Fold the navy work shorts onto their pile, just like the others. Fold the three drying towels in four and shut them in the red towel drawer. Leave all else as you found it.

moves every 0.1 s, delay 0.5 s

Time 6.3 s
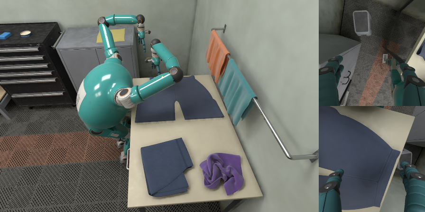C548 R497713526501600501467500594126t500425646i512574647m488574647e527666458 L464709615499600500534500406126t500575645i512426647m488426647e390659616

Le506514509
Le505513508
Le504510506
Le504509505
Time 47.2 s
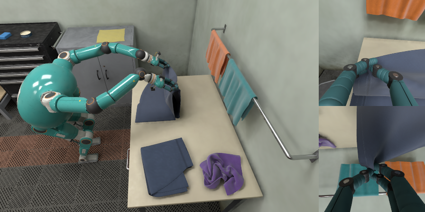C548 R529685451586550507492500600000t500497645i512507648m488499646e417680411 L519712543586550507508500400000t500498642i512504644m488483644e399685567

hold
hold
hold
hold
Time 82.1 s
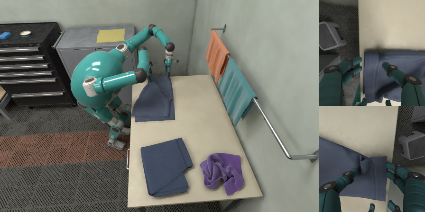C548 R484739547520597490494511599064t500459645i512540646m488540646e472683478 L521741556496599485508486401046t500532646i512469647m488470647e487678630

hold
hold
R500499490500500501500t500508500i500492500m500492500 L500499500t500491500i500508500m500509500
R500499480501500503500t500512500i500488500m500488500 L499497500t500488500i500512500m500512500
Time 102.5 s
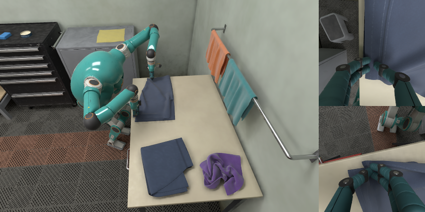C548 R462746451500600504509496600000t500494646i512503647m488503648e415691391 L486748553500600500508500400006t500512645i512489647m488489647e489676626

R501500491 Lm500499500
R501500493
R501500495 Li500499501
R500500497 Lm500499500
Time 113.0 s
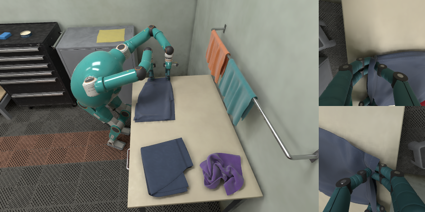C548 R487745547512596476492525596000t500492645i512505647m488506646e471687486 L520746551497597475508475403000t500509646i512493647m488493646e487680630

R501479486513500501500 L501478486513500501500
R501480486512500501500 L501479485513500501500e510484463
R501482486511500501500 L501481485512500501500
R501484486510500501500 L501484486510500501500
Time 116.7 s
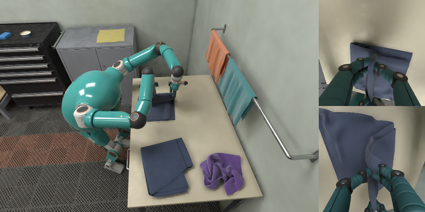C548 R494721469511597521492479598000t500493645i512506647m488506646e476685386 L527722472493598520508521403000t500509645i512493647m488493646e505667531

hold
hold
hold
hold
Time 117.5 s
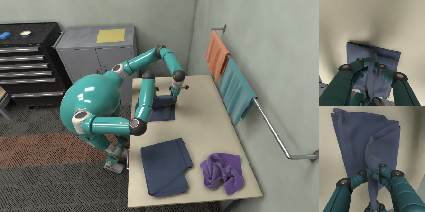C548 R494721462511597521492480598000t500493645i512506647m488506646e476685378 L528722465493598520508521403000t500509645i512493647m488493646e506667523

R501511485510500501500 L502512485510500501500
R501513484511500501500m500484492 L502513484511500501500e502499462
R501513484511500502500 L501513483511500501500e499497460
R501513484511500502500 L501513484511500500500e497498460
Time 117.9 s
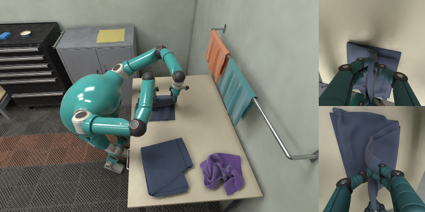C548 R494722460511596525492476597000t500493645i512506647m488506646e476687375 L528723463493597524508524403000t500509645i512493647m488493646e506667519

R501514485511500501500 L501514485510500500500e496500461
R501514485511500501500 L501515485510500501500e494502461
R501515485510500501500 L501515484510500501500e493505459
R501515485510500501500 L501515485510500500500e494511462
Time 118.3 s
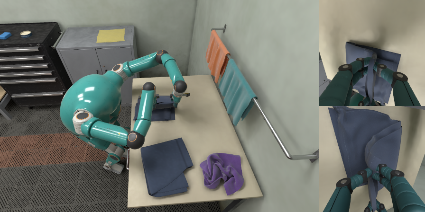C548 R495728453509591541493459591000t500493645i512506647m488506646e472697362 L528729456491591541508541409000t500508645i512493647m488493646e507668504

R501515486510500501500 L501515486509500500500e494514463
R501514487509500501500 L501515487508501501500e492514466
R501512488508500500500 L501512488508501501500
R501510491506500500500 L501510491506500500500
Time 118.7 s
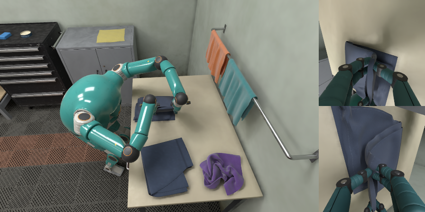C548 R495734447508583555493446584000t500493645i512506647m488506646e466708350 L529735450490583554507555417000t500508645i512493647m488492646e505669487

R501508494504500501500 L501507494504500500500
L501504497502500500500
R500501499501500500500
hold
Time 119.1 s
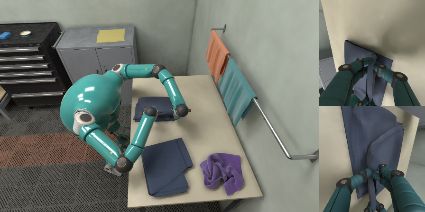C548 R496739442507576564494436577000t500493645i512506647m488506646e458717342 L529740445489577563506564423000t500508645i512493647m488492646e502675473

hold
R500501497 L500500499
R500501494 L500501499
R500501492
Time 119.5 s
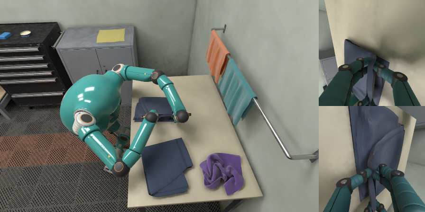C548 R496741441507574567494433574000t500493645i512506647m488506646e455720340 L529742444489574566506567426000t500508645i512493647m488492646e501679468

R501501493 L500501499
R501501496
hold
hold
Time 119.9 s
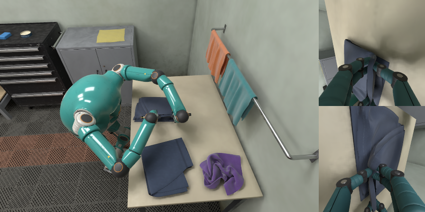C548 R496741439507574567494433574000t500493645i512506647m488506646e454720339 L529743444489574566506567426000t500508645i512493647m488492646e501679468

hold
R500501498495499500500 L501501498495500500500t500478487
R500502497490499500500t500511493i500490494m500492496 L501502497490500499500t500487492i500510494m500509495
R500502498488499500500t500494499i500507498m500508500 L501501498488500499500t500505498i500494498m500494499
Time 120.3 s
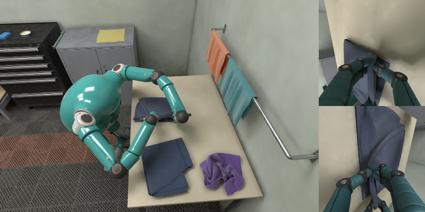C548 R496742437507574567494433574000t500493645i512506647m488506646e453720338 L529743443489574566506567426000t500508645i512493647m488492646e501679468

R499501498487500500500t500482501i500517499m500519501 L500501498488500499500t500518500i500483499m500483500
R500500498487500499500t500479502i500520500m500521501 L500500498488500499500t500520501i500481500m500481501
R500500498488500499500 L500500498488500499500t500517501i500485501
R500500498488500499500t500494500i500507500m500506500 L501499498488500499500t500506500i500494500m500494500
R501500497488500499500i500502500 L501499497488500499500t500500501i500499500m500499500
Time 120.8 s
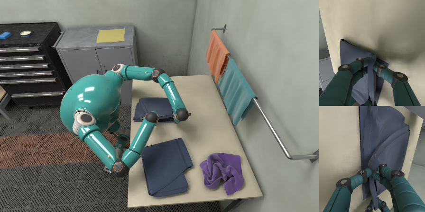C548 R496742436506581559493442581000t500492644i512507646m488507646e457717340 L530744442490581557507558419001t500509644i512491646m488491646e503676473

R501500497488500499500 L500499497487500499500t500498500
R500500497488500499500 L500500497487500499500
R500499497488500499500 L500499497488500499500
R500498497488500499500 L501498497488500499500e502494520
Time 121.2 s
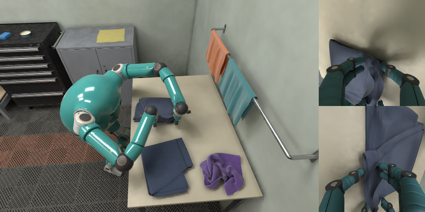C548 R496743435507591541492460591037t500472646i512526646m488526647e461710345 L530744441492591540508541409038t500529645i512473646m488473647e505672482

R500498497488500499500 L501498497488500499500
R500499497488500499500 L500498497489500500500
R501500494 L500500494493500500500
R501500491497500500500e497493495 L501501490
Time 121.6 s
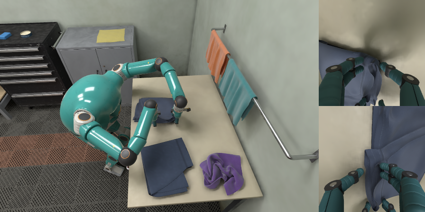C548 R496743433508596526492474596037t500473645i512526646m488526646e466704350 L530744439493597525508526404036t500527645i512474646m488474647e507669492

R501501487e494496490 L501501486499500500500
R501501487499500500500 L501501484498500500500
R501501486498500500500 L501502484
R501501486498499500500 L501502484498500500500
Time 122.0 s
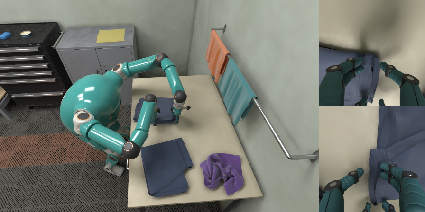C548 R497742431510599511492489599037t500473645i512526646m488526646e469700355 L530743437494599510508511401036t500527645i512474646m488474647e507668499

R501503485498500500500 L501502484498500500500
R501503485498500500500 L502502484498500500500
R501502486498500499500 L502502484498500499500
R502500487498500499500 L501501484498500499500
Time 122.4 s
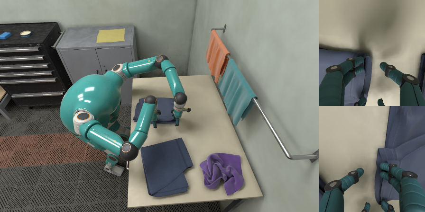C548 R497743425510599509492492599037t500473645i512526646m488526646e466698351 L531744430494599508508509401036t500527645i512474646m488474647e507670494

R501497488498500500500 L501497486498500500500
R501493488 L501493488498500500500
R501485491498500500500 L501485491498500500500
R501478495 L500478494498500500500
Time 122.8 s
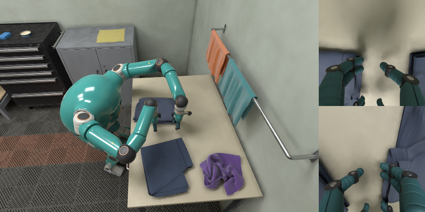C548 R498744419510599506492495600037t500473645i512526646m488526646e464699347 L531745423495600505508506400036t500527645i512474646m488474647e507672489

R500474499498500500500 L499474498498500500500e495487503
R500476501498500500500 L499475501498500500500e495485504
R500485502 L500485502
R500495501499500500500
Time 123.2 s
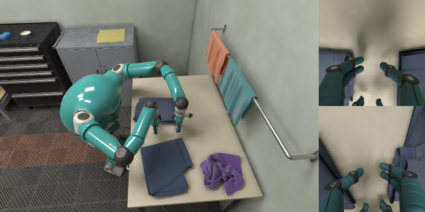C548 R498740414510599504492497600037t500473645i512526646m488526646e462697345 L532742418494600503508503400036t500527645i512474646m488474647e506672485

L501500500
hold
R499500502t500495500i500505500m500505500 L500500502t500505500i500495500m500495500
R497499510499500500500t500489500i500511500m500511500 L499499510499500499500t500511500i500489500m500489500
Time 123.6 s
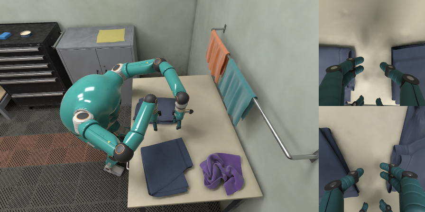C548 R498731414510599502492499600037t500473645i512526646m488526646e463691347 L531732418495600500508501400036t500527645i512474646m488474647e504667486

R494498521497501500500e511491517 L499498520497500499500
R491498534496501500500t500494500e515479530 L498497531496501499500
R489498543495501501500e518478538 L497497539495501498500
R487498545494501501500m500501500 L497497542494501498500
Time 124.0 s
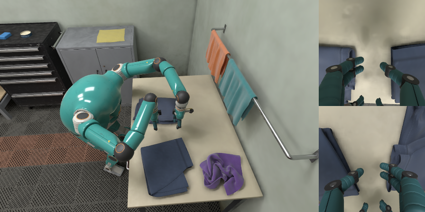C548 R498731415510599501492500600042t500470645i512528646m488529647e463691347 L532732419495600500508501400041t500530645i512472646m488472647e504667486

R486499545494501501500e516482547 L497498542494501498500
R487499544494501500500e511477549 L497499541494501499500
R487499544494502500500e509482552 L497500542495501499500
R487500545495502501500e507489552 L498500543495501499500
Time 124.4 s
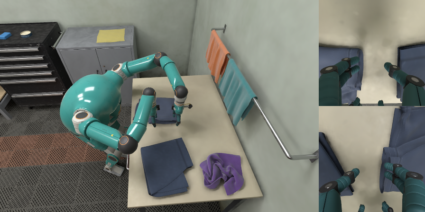C548 R494730427510599496493505600057t500462645i512536646m488537646e469684359 L531731430497600495507495400057t500538645i512463646m488464647e505664502

R487501544496501501500 L498500542495502499500
R486503543496501501500 L498503541496502499500
R486506543496502501500 L499505541497502499500
R486508544497502501500 L499508541497502500500
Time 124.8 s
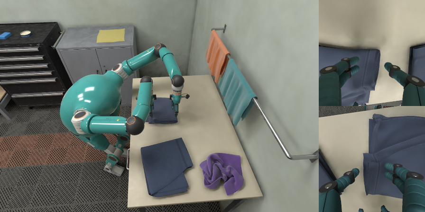C548 R489730446509599486495514599058t500462645i512537646m488537646e475676381 L529731448499599486506486401057t500538645i512463646m488463647e503663525

R486509543497502501500 L499510541497502500500
R487510539497502501500 L499511538497501500500
R489510535498502501500 L499510533497501500500
R491509527498502501500e490503530 L500508526498501500500
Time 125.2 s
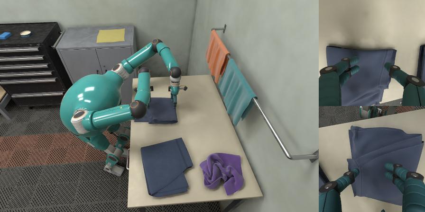C548 R483731465507598479497521598058t500462645i512537646m488537646e476675403 L528732466500598479503479402057t500538645i512463646m488463647e497667545

R493506519 L500506519499501500500
R497503510 L500504510
R499501503
L500500500500500500500
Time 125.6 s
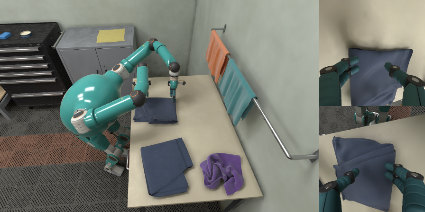C548 R477735482504597475500526597058t500462645i512537646m488537646e472678423 L528736482500597474500474403057t500538645i512463646m488463647e489673560

hold
R501500500
R503503500 L501502500
R505505500500499500500 L502505500500501500500
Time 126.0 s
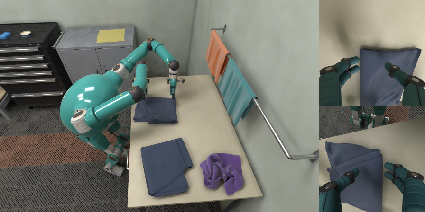C548 R475737487503596473501527596058t500462645i512537646m488537646e470678429 L528738487500596473500473404057t500538645i512463646m488463647e486675564

R506508500500498500500 L502509500500502500500
R507510500500498500500 L502511500500502500500
R505512500500498500500 L501512500e501499498
R502513501 L501512500500501500500
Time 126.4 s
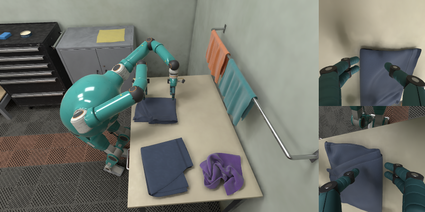C548 R476737487504596474501526596058t500462645i512537646m488537646e470678428 L528738487500596473499473404057t500538645i512463646m488463647e486675564

R500512500500499500500 L500511500
R500510500 L500511501
R500509500 L500509500
R500507500 L500507500
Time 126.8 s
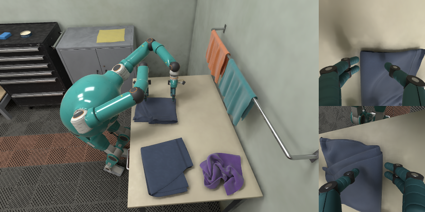C548 R478741487504596474498527596058t500462645i512537646m488537646e471681428 L528743487499596473497473404057t500538645i512463646m488463647e486676563

hold
Ri500501501 L500502500
hold
Li500500501
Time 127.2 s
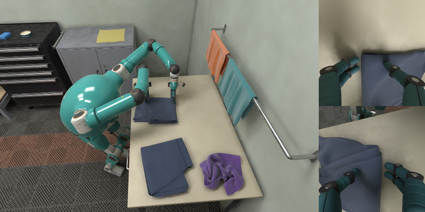C548 R478746488504596473497527596058t500462645i512537646m488537646e471684429 L529747487499596473496473404057t500538645i512463646m488463647e487676563

Rt500504500i500497501m500496500 Lt500496501i500504501m500504501
R500502498499500500500t500505500i500495500m500495500 L500502498499500500500t500495500i500505500m500505500
R500502497498500500500t500505500 L500502497t500495500i500505500m500505500
R501502496497500500500t500505500i500495500m500495500 L500501497498500500500t500495500i500505500m500505500
R500501496496500500500t500505500i500496501m500495500 L500501497496500500500t500495500i500505500m500505500
R500501496496500500500t500505500i500496501 L500501497495500500500t500495500
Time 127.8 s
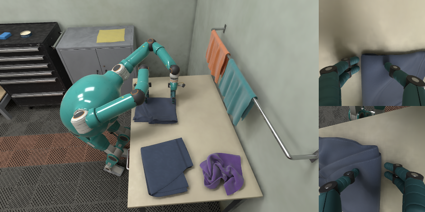C548 R478746488504597474497526597056t500463645i512536646m488536646e471684429 L528747487499596473497473404056t500537645i512464646m488464646e487676563

R500501497496500500500t500505500i500496500m500496500 L500501497496500500500t500495500i500505500m500504500
R501501497495500500500t500505500i500496500m500496500 L500501497496500500500t500495500i500504500m500504500
R501501496494500499500t500505500i500496500m500496500 L500500497495500500500t500495500i500504500m500504500
R500501496494500499500t500505500i500496500m500496500 L500500497494500500500t500495500i500504500m500504500
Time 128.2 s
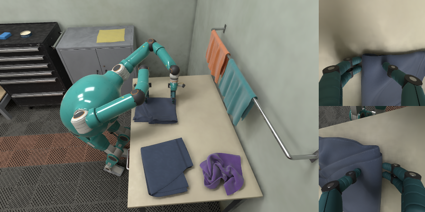C548 R479746487504596472497528596045t500468645i512530646m488531646e471684429 L528748486499596472496471404045t500532646i512469646m488470646e487677563

R500501497494500500500t500505500i500496501m500496500e495498510 L500500497493500500500t500495500i500504500m500504500
R500501497493500500500t500505500i500496501m500496501 L500500497493500500500t500495500i500504500m500504500
R500501497493500500500t500505500i500496500m500496500e492494511 L500500497494500501500t500495500i500504500m500504500
R500501497495500500500t500505500i500495500m500495500 L500500497t500495500i500504500m500504500
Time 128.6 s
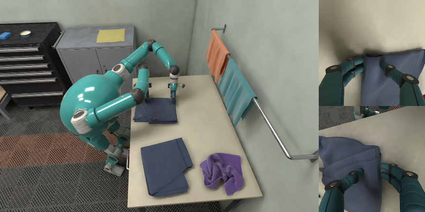C548 R479747485504594465497535594033t500475645i512524646m488526646e470684432 L528748485499594465496465407033t500525646i512475646m488475646e486678565

R500500497t500506500i500495500m500495500e497494501 L500499497498500500500t500495500i500504500m500505500
R500499496t500506500i500495500m500495500e499493500 L500499497t500494500i500505500m500505500
Rt500506500i500495500m500495500e500496498 L500499497t500494500i500505500m500505500
R500500499t500507499i500494500m500494500 Lt500493499i500505500m500505500
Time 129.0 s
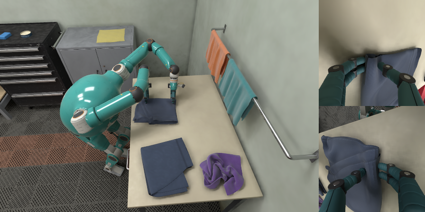C548 R479747484504590456497544590024t500480646i512520647m488521647e468683436 L528748483498590456497456410023t500520646i512479646m488478646e484679566

Rt500507499i500494500m500494500 Lt500493499i500506500m500506500
Rt500507499i500494499m500494499 Lt500497499i500506500m500506500
Rt500505499i500493499m500493499 Li500507499m500507499
Rt500502499i500493499m500493499 Li500508499m500508499
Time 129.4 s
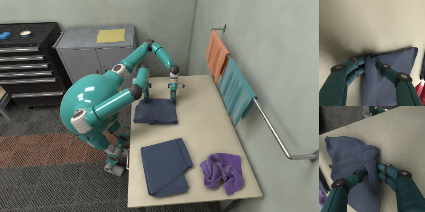C548 R479746482505589455497546589015t500485646i512516647m488517647e467681436 L528747482498589454497454411015t500515646i512483647m488482647e484679566

Ri500493499 Li500509499m500508499
Ri500492499m500493499 Lm500508499
Ri500492499m500493499 Li500509498m500508498
Ri500492499m500493499 Li500510498m500509498
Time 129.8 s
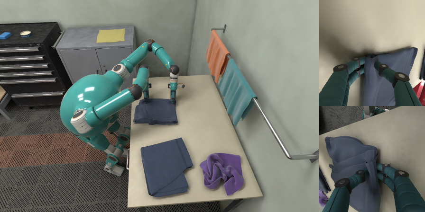C548 R479746482505589455497546589008t500488647i512512647m488513647e467681436 L528747482498589454497454411012t500515647i512485648m488485648e485679566

Ri500497498m500492499 Li500504498
Rt500510496i500492496m500493497 Lt500495498i500503498m500508499
Rt500520491i500486493m500487493 Lm500505499
Rt500527486i500479490m500481490 Lt500487495i500511496m500508496
